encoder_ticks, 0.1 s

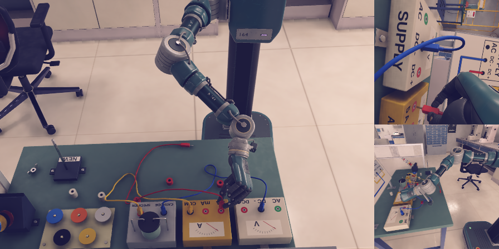R joints 94 18 -114 73 29 -53 32, 775 -76 88, 54 -61 -58, 76 65 4, 0, tips 15 36 124, 16 57 125, 7 45 63, -10 42 56, -22 42 51. Torso joints 573. Base. Camera 1321 -95 1039, -66 -9 -75, -9 100 -4
3121,2255,748,2873,2381,1447,2408,0,15,36,124,16,57,125,7,45,63,-10,42,56,-22,42,51,573,0,0,2048

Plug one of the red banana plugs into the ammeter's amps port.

3118,2256,747,2874,2377,1448,2411,0,16,51,119,18,44,120,7,44,63,-11,42,56,-22,42,51,573,0,0,2048
